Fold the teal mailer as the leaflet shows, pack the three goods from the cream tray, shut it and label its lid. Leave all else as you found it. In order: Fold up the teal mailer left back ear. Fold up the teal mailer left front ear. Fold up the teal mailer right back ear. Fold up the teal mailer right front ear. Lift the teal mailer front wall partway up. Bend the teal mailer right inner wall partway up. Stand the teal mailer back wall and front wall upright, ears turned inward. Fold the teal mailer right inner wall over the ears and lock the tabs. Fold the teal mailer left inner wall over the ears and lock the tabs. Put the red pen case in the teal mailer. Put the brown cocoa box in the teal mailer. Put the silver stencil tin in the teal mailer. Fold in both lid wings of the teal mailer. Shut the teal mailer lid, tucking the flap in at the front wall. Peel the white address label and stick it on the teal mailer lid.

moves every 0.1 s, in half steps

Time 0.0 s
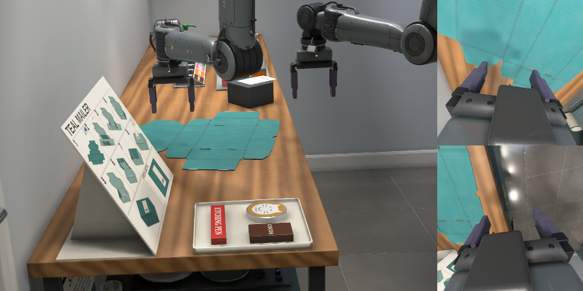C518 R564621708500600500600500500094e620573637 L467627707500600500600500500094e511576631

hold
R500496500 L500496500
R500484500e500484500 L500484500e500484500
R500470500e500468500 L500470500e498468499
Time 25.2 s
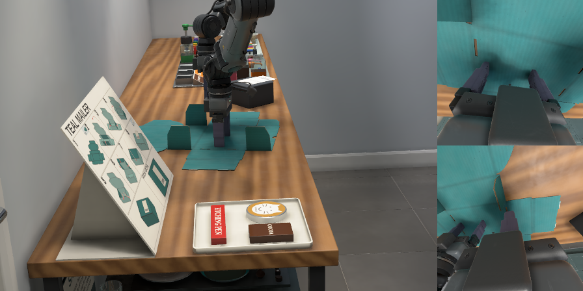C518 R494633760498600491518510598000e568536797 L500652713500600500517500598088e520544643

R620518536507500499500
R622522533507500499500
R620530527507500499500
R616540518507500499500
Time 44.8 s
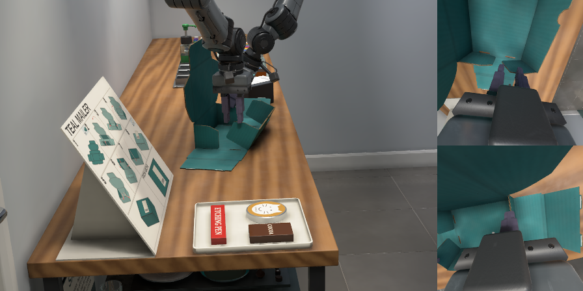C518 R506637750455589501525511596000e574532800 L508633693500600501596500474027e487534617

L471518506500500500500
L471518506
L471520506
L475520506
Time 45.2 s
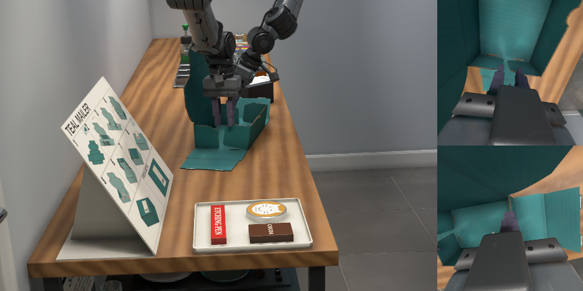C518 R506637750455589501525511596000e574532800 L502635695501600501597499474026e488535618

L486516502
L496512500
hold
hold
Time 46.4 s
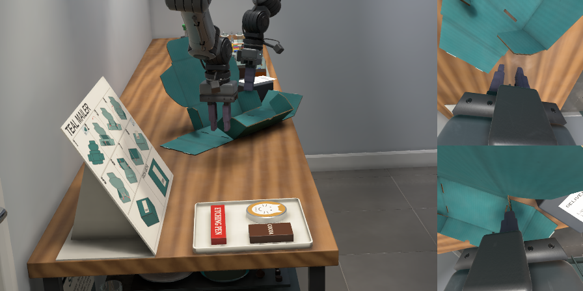C518 R522634782485598485525518595000e572513834 L499639696500600501596500474027e487536620

R501504489498500499505 L499500493
hold
R498500504
hold
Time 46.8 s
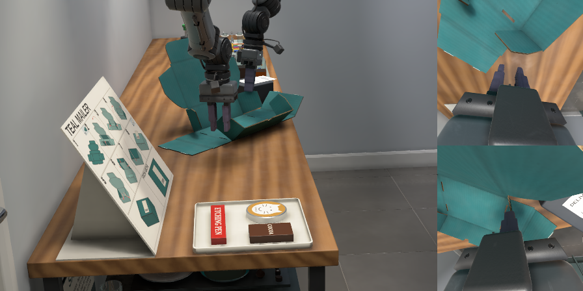C518 R522634782486598485525518595000e572513834 L499638695500600501596500474027e487536620

hold
R500502500500500500510 L500454513500488500500
L502416532500472500540
L507436568500452500540
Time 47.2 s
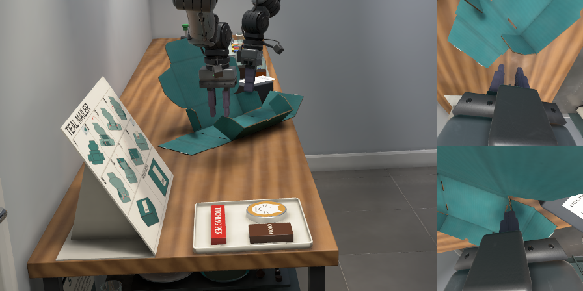C518 R522634781486598485525519595007e572513834 L499627700500600501599500488027e491535618

L513476602500434500540
L517494621500426500540
L517500621498424499540
L516502619497426501529
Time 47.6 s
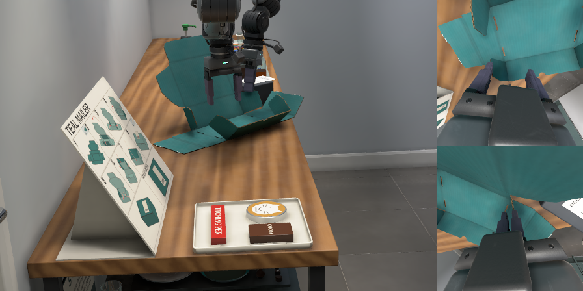C518 R522634782486598485525518595010e572513834 L503626726501600500590499543081e502544636

R500502500501500503500 L517508615499430502500
L513542588502442501500
L507582559502458501500
R498500499500500500500 L503608526500478500500
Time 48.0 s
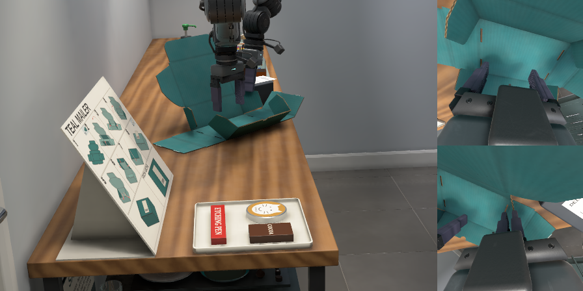C518 R522634782486598485525518595010e572513834 L506639743500600500567500574088e506548658

L501610507
L499576497
R498502499500500500504 L499536497
L499518497
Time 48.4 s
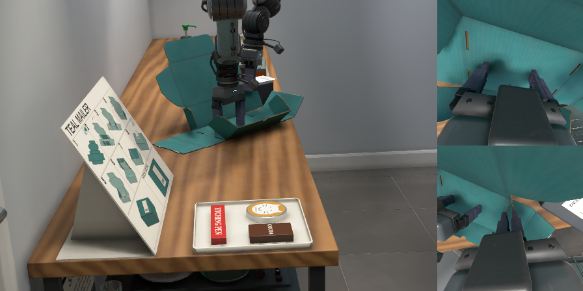C518 R522634782486598485525518595010e572513834 L506652743500600500567500575088e507548667

R498500499 L499514497
R498498495
R496496489
R498492490
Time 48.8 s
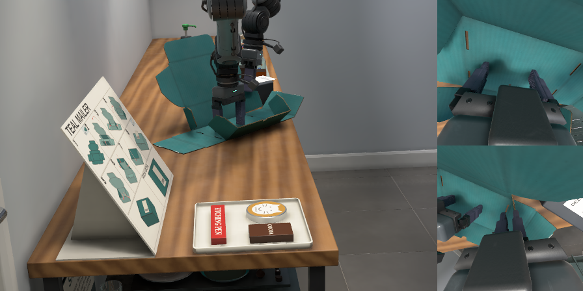C518 R522634781486598485525518595015e572513834 L506652743500600500567500575088e507548668

R496488489
R498486490
R499484493
R501482494
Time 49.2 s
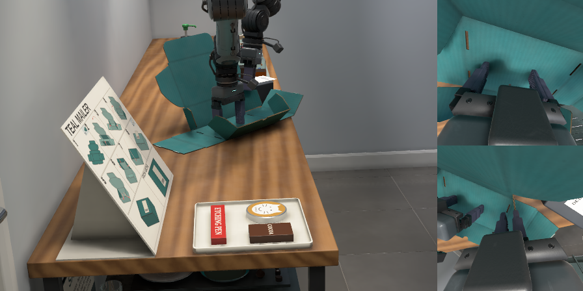C518 R521632780486598486526517595015e572513834 L505652743501600501566498575088e507548667

R501482494
R501484494
R502484496
R502486496
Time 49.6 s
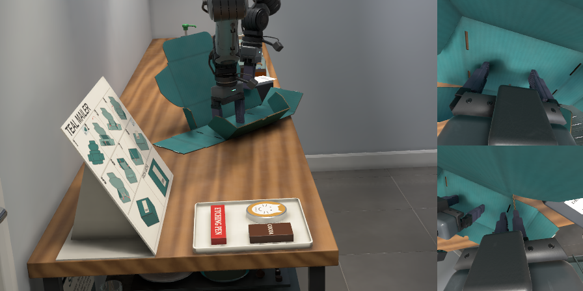C518 R521631780486598486526518595015e572513834 L505651744502600502567497575088e507548666

hold
hold
R501488498499514502500
R500488500499528502500
R499490502500534500500
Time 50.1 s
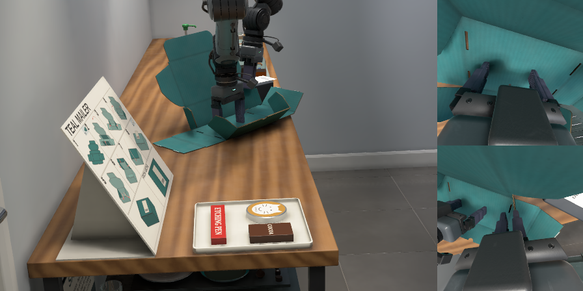C518 R521631780484598487533518593014e574512832 L506651744502600503567497574088e507548666

R497490505500536500500
R497490510502538501500
R500492513502538501500
R502492510502538501500
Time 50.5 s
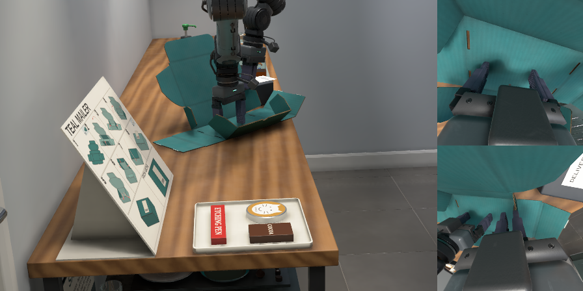C518 R520631780482598490556519580014e578513828 L506652745501600502568498574088e507548667

R502496505502538501500
R499502502502534501500
R500502504502528501500
hold
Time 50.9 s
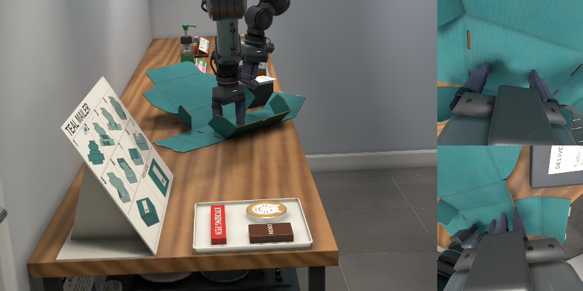C518 R520630781480598496577518561014e583513823 L506652744500600500567500574088e507548668

R500500500500504500500
R498500499
hold
hold
hold
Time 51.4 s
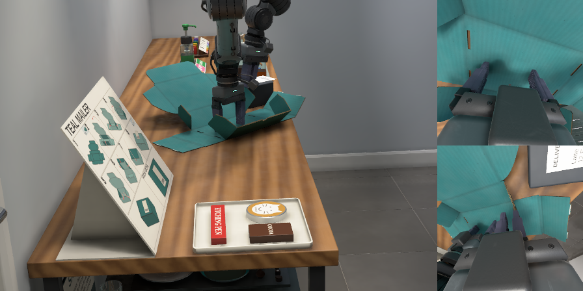C518 R520630781480598497578518560014e583513822 L506652744500600500567500574088e507548668

R503486504500500500486 L500512496
R507474508e501480521 L500510500
R508482506 L499508497
R504494497 L499508493
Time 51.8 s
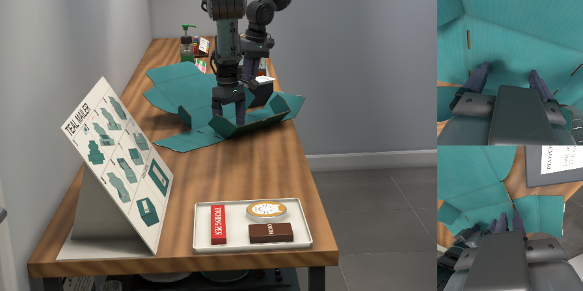C518 R522626782480598497578518560012e583510825 L506652744500600500567500574088e507548668

R500500491501500498500 L497508488
R499500488502498496500 L495508478
R495500487502494496500 L494508466500496500500
R492500485500490496500 L495510460500492500500
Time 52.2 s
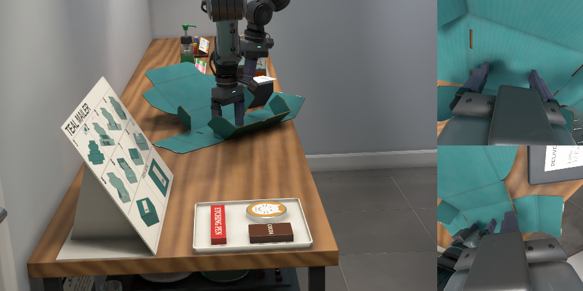C518 R521626780482598497577516562000e583511824 L505652741500600501566500575088e507548665

R483500485501482494500 L497510452498484499500e501502461
R472500484502472492500 L498510448498478499500e507500459
R461500483503466493500 L498510444500472500500e516498457
R454500484503464493500 L501510443498468499500e521496457
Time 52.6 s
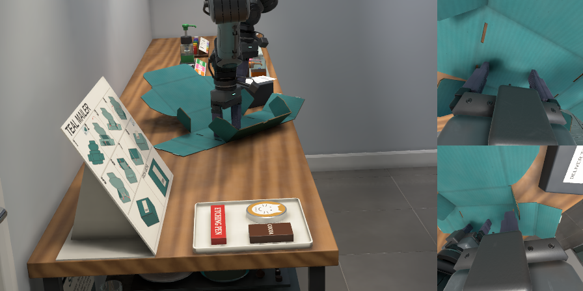C518 R515626777487599496565511575000e578516825 L504652734499600501554500584088e508548657

R449502482504462491500 L501510443499464497500e525496459
R443502479504460491500 L504510442500462500500
R442500474503460493500 L505510444500462500500
R443500475503462493500 L506510447501464498500
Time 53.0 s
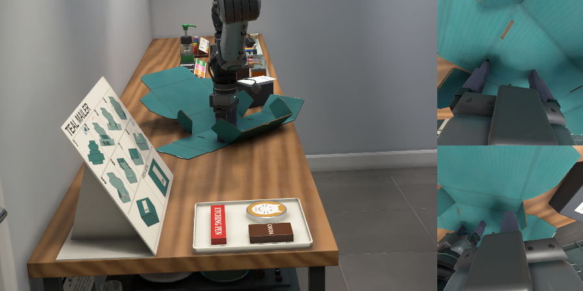C518 R501626773495600497537505593000e568525822 L503652723500600501526500597088e513547649

R444500473505464494500 L505510453501466498500
R449500473504466495500 L507510454498470499500
R457500475502472496500 L507510463500474500500
R463500480502478496500 L504510469500478500500
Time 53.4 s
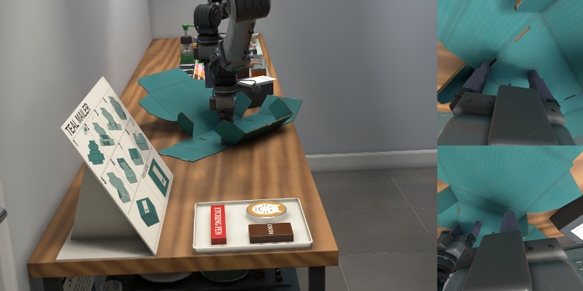C518 R490626768499600499514501599000e559534816 L504652716500600500506500600088e519545644

R477500484504486497500 L504510473500486500500
R487500489503492499500 L505510480500492500500
R494502495500496500500
L505510489500498500500
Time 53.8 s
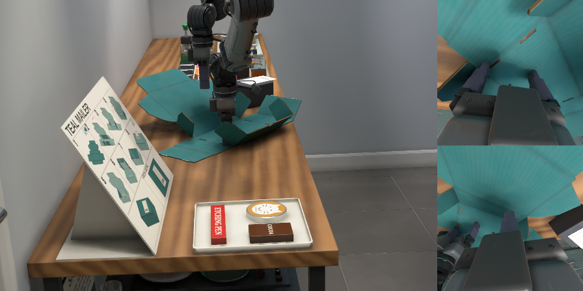C518 R487626766499600500508500600000e555537813 L504652715500600500500500600088e520545643

R503500499
hold
hold
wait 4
R541494502492516503540 L503502504500512500500
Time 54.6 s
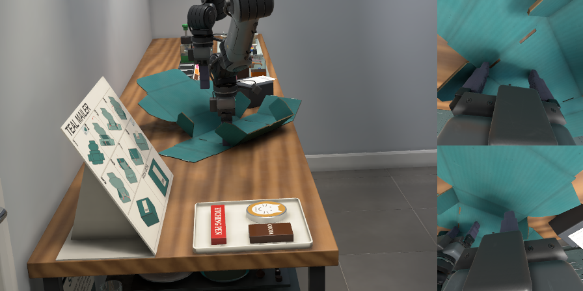C518 R488626766499600500508500600000e555537813 L504652715500600500500500600088e520545643

R578488509482534505540 L498496517500528500500
R596490518479540506540e582430546 L501492530501540498500
R587496522480542508540e570424547 L499488533500546500500
R578514527479542507526e561430534 L499490529500550500500
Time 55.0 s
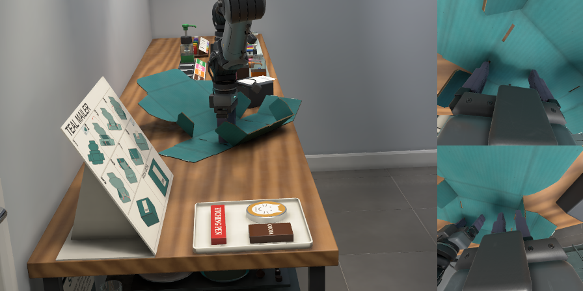C518 R506624769493599487535514593032e571523822 L503651720500600500527500596088e515546645

R570528530479538506500 L505490527500550500500
R541520522489522504500 L501490525500548500500
R514508509 L500492522500542500500
R500502500499500502500 L500496513500528500500
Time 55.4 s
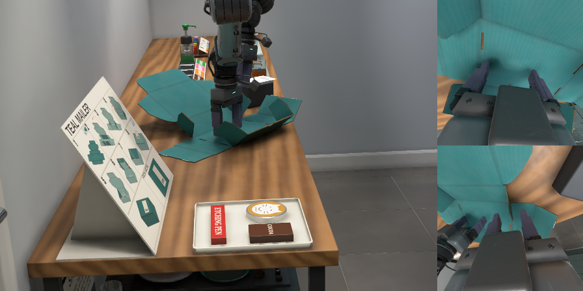C518 R515628774487597480550524583044e578516824 L504649725499600500559500580088e508547648

L501498507501514498500
hold
L500500500500500500500
hold
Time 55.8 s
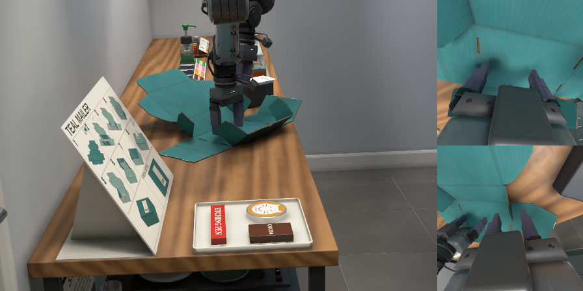C518 R515628773487597480550524583044e578516824 L504648726500600500564500577088e507547648

hold
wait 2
R498500499
L499500502
hold
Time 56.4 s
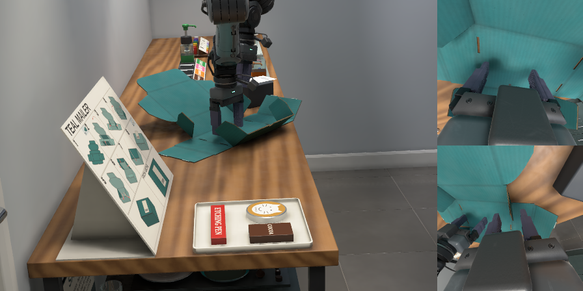C518 R515628773487597480550524583044e578516824 L504649726500600500564500577088e507547648

hold
hold
R494530495
R490560488501500498500
R489560486 L499500497
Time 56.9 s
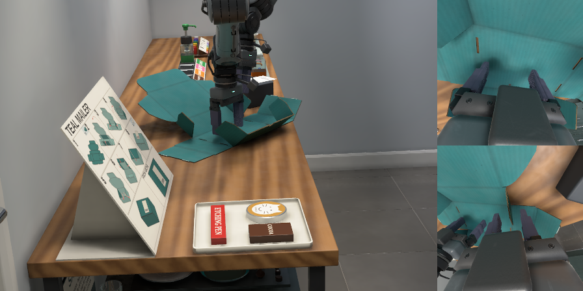C518 R515633773487597480550524583044e576520821 L504649726500600500564500577088e507547648

R494544490500500500460
R499524497500500500460
R500508500500500500460
hold
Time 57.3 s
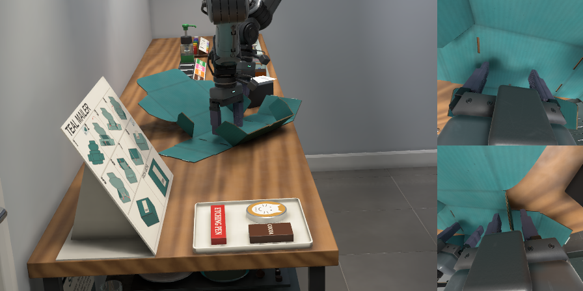C518 R513641771488597480550524583044e574524817 L504648726500600500564500577088e507547648

R500500500
hold
hold
R500500500500500500466
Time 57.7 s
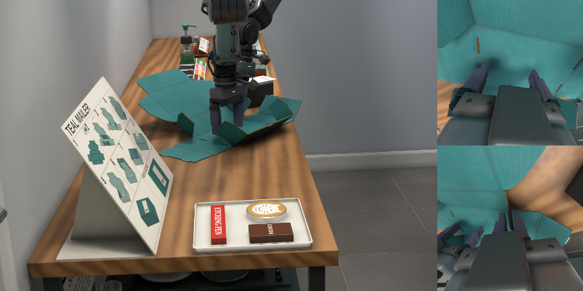C518 R513641771488597480550523583012e574524817 L504649726500600500564500577088e507547648

hold
hold
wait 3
R498500499500498500500 L501500498500498500500
R495500497500496500500 L502500496500496500500
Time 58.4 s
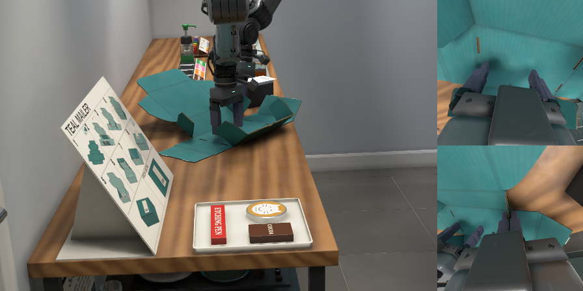C518 R513641771488597480550524583006e574524817 L504648726500600500564500577088e508547648

R487500494500494500500 L499500493500492500500
R481500489500490500500 L497500488500490500500
R474500485500486500500 L497500483500486500500
R470500483500482500500 L497502479500482500500
